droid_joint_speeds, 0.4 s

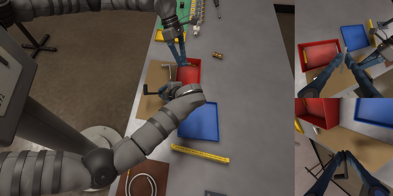R joints 59 3 -57 51 -125 100 0, 572 98 77, -27 57 -77, 0 -80 -59, 8. L joints 60 41 -55 82 -119 81 -28, 668 187 171, 28 -51 -81, -61 -75 26, 7. Camera 505 -292 733, -1 49 -87, 100 -7 -5

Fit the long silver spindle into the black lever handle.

[-0.21, 0.13, 0.27, 0.25, 0.02, -0.19, 0.65, 1.00, -0.24, 0.09, 0.23, 0.38, -0.19, -0.26, 0.90, 0.95]
